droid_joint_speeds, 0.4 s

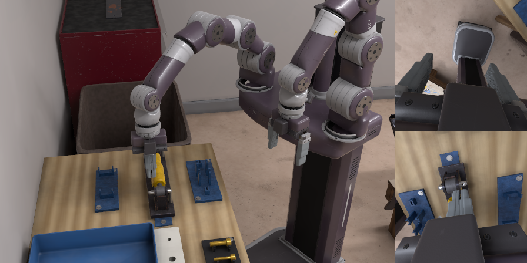R joints -10 44 13 66 8 52 -54, 575 -71 122, 6 12 -99, 87 -50 -1, 2. L joints -7 -2 4 142 0 36 7, 281 164 191, 0 0 -100, 0 -100 0, 94. Torso joints 712. Camera 1202 918 997, -53 -66 -54, -78 63 0

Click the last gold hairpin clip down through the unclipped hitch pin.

[0.00, 0.04, -0.01, -0.04, 0.00, 0.02, 0.00, 1.00, 0.00, 0.00, 0.00, 0.00, 0.00, 0.00, 0.00, 0.00, 0.000]
